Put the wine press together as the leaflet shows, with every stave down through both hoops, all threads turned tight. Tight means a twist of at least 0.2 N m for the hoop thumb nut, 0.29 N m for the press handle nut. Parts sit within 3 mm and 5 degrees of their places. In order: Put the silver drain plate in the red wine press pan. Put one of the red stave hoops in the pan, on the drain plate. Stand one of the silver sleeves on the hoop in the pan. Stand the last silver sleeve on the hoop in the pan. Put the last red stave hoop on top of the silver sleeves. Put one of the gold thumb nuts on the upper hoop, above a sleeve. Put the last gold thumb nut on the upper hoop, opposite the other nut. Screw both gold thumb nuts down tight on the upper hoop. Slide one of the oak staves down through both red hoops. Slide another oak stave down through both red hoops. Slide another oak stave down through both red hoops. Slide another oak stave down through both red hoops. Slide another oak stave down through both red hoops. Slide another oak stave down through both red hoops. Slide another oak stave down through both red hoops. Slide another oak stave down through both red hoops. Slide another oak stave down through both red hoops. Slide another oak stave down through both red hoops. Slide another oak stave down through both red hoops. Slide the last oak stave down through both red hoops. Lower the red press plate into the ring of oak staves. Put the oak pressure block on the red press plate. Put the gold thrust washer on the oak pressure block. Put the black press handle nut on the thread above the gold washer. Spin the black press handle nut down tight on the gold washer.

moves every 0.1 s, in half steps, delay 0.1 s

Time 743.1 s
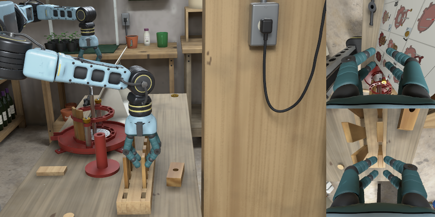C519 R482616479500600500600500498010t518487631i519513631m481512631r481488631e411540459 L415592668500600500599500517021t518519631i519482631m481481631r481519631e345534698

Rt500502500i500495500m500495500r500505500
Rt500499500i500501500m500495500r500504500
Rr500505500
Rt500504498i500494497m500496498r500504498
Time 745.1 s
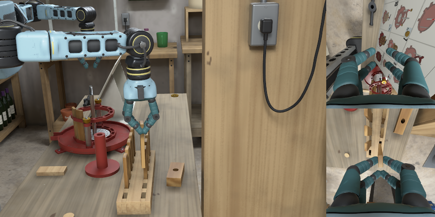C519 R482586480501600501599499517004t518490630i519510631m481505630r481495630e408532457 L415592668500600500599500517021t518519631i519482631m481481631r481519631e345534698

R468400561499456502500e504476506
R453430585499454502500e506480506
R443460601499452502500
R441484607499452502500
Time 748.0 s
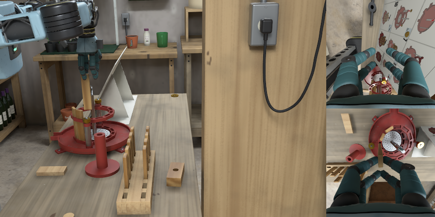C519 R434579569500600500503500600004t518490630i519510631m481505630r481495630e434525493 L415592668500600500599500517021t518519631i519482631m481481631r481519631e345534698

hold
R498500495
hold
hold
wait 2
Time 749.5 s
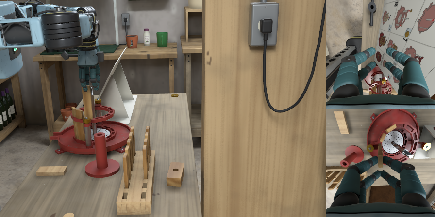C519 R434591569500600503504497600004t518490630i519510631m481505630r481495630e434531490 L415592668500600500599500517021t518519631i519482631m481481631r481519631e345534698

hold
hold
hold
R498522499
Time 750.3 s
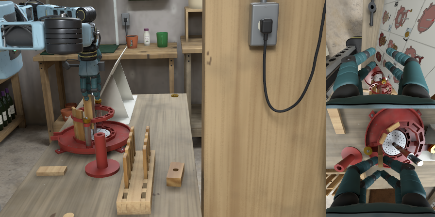C519 R434602569500600503504497600004t518490630i519510631m481505630r481495630e435535492 L415592668500600500599500517021t518519631i519482631m481481631r481519631e345534698

R497554497
R497532497
R499514497
hold
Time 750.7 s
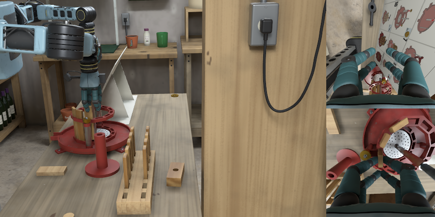C519 R434609569500600503504497600004t518490630i519510631m481505630r481495630e435538492 L415592668500600500599500517021t518519631i519482631m481481631r481519631e345534698

Rt500512495i500479489
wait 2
R498508499
R498516499
R498520499
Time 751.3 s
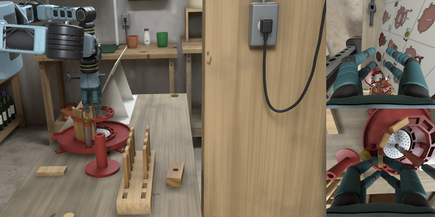C519 R434610569500600503504497600004t518490630i519510631m481505630r481495630e435539492 L415592668500600500599500517021t518519631i519482631m481481631r481519631e345534698

R499520497
hold
R497506497
hold
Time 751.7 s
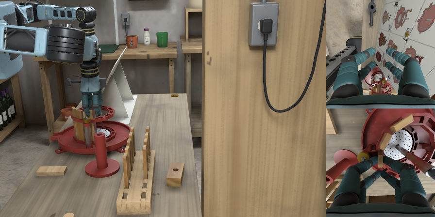C519 R434613569500600503504497600004t518490630i519510631m481505630r481495630e435540493 L415592668500600500599500517021t518519631i519482631m481481631r481519631e345534698

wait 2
Rt500509496i500484492m500487493r500513493
Rt500503499i500494498m500496498r500505498
Rt500499500i500501500m500501500r500499500
Rt500497500i500503500m500503500r500497500
Rt500495500i500505500m500505500r500495500
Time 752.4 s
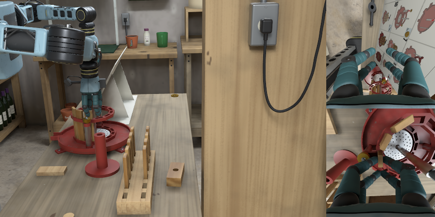C519 R434613569500600503504497600008t518488631i519512631m481507630r481493630e435540493 L415592668500600500599500517021t518519631i519482631m481481631r481519631e345534698

Rt500494500i500506499m500508500r500492500
Ri500504500m500508501r500492501
Rt500499501
R499496497m500504501r500496501
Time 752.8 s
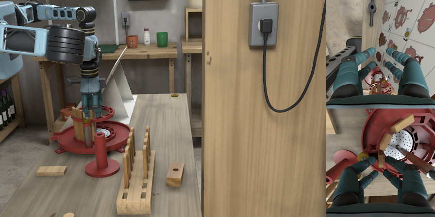C519 R434613569500600503504497600018t518482631i519517631m481515631r481485631e435541493 L415592668500600500599500517021t518519631i519482631m481481631r481519631e345534698

R499480497
R500462494t500499500i500501500m500502500r500498500
R510444472500512500500m500502500r500498500
R519436445500526500500
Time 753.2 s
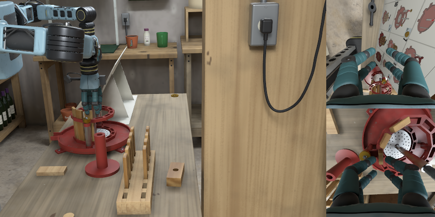C519 R434607568500600503505497600019t518482631i519517631m481517631r481483631e434538490 L415592668500600500599500517021t518519631i519482631m481481631r481519631e345534698

R530430421500538500500e467464425 Le501498503
R534428408500546500500e456464414
R538434399497550501500e450470419
R540444393497554501500e442480418
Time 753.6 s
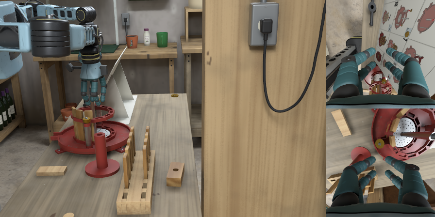C519 R440595553501600503531496595020t518482631i519518631m481518631r481482631e427532476 L415592668500600500599500517021t518519631i519482631m481481631r481519631e345534698

R542460387497556501500
R542474386497560501500
R544490382497562501500
R546502381497564501500
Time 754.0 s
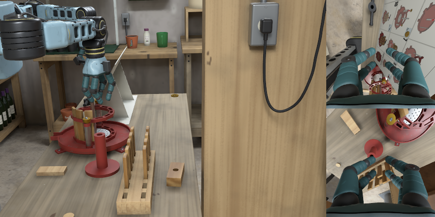C519 R448590533501600503562497578020t518482631i519518631m481518631r481482631e415532462 L415592668500600500599500517021t518519631i519482631m481481631r481519631e345534698

R547508379497566501500
R546512381497566501500
R544518380497564501500
R544524382497560501500
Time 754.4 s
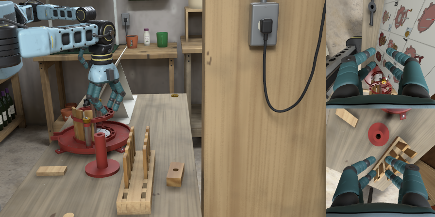C519 R456591512501600502588498548020t518482631i519518631m481518631r481482631e404534454 L415592668500600500599500517021t518519631i519482631m481481631r481519631e345534698

R544532382497556501500
R544538386498554499500
R544546388498552499500
R540552393498548499500
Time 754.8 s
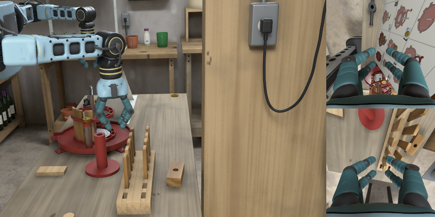C519 R464598492500600501599500516020t518482631i519518631m481518631r481482631e399536451 L415592668500600500599500517021t518519631i519482631m481481631r481519631e345534698

R531558413498538499500
R521558440498526499500
R511542468
hold
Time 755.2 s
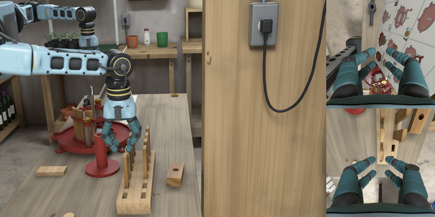C519 R469608480500600501600500498020t518482631i519518631m481518631r481482631e399537452 L415591668500600500599500517021t518519631i519482631m481481631r481519631e345534698

hold
hold
hold
hold
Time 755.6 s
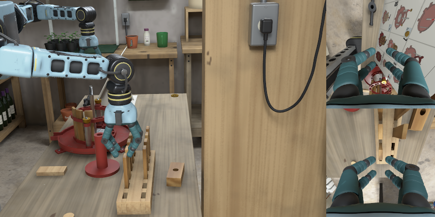C519 R469608479500600501600500498020t518482631i519518631m481518631r481482631e399537452 L415592668500600500599500517021t518519631i519482631m481481631r481519631e345534698

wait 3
R499516504e508496503
R499534504500502500500
R499544502
R498540499
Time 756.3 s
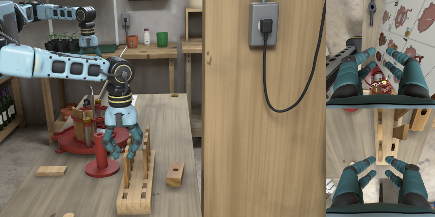C519 R469612480500600501600500497020t518482631i519518631m481518631r481482631e401537452 L415591668500600500599500517021t518519631i519482631m481481631r481519631e345534698

R498526499
hold
hold
Rt500505500i500495500m500495500r500505500
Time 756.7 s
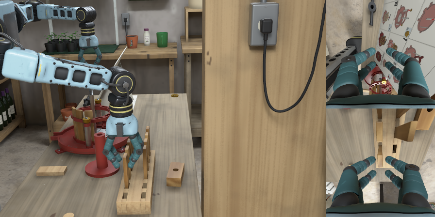C519 R469617480500600501600500497020t518482631i519518631m481518631r481482631e401538453 L415592668500600500599500517021t518519631i519482631m481481631r481519631e345534698

hold
Rt500505500m500495500r500505500
Rt500505500i500495500m500495500r500505500
Rt500505500i500495500m500495500r500505500
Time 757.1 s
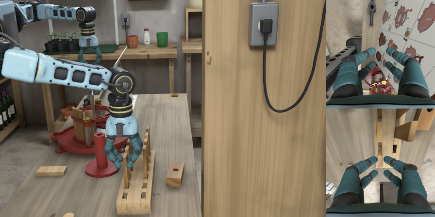C519 R469617480500600501600500497010t518487631i519513631m481514631r481486631e401538453 L415592668500600500599500517021t518519631i519482631m481481631r481519631e345534698

Rt500505500m500495500r500505500
Rt501500500i500501500m500495500r500505500
Ri500500499m500495500r500505500
Rt500503499i500497499m500499500r500501500
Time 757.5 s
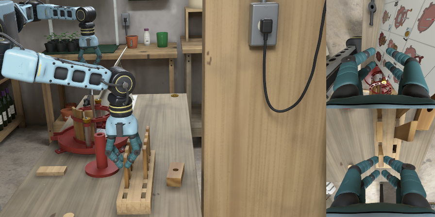C519 R469616480500600501600500497008t518489632i519513632m481508631r481492631e401538453 L415592668500600500599500517021t518519631i519482631m481481631r481519631e345534698

Rt500509497i500489496m500493496r500507496
Rt500514494i500481492m500485492r500514492
Rt500515493i500477489m500481489r500519489
hold
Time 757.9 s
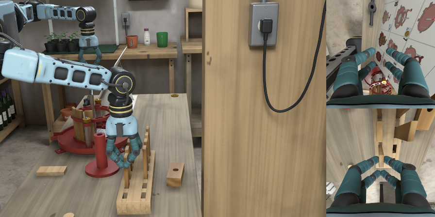C519 R469617480500600501600500497004t519491631i519512631m481505630r481495630e401538453 L415592668500600500599500517021t518519631i519482631m481481631r481519631e345534698

hold
R497482501
R497462501
R498436499500496500500
R498416499500488500500
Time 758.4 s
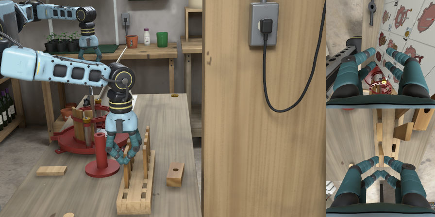C519 R469611480500600501600500498004t519491631i519512631m481505630r481495630e400537452 L415592668500600500599500517021t518519631i519482631m481481631r481519631e345534698

R502396501500474500500
R504384501500462500500
R505376504497452501500
R504376508497448501500
